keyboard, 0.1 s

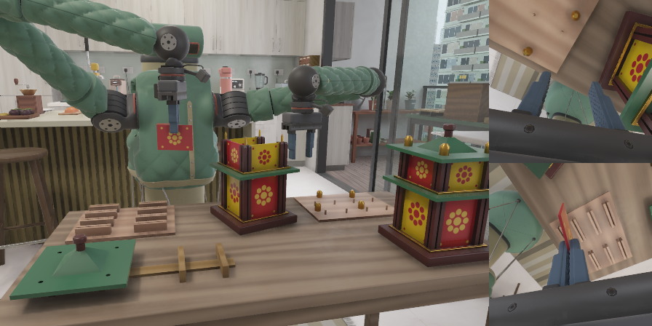R -181 111 899, 0 100 0, -5 0 -100, 2. L 166 197 1000, 0 100 -1, -87 0 -49, 51. Camera 1115, 0 22 98, 100 -1 0

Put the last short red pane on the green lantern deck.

R> d19 r10 w1 e4 x2 L> d15 f14 w11
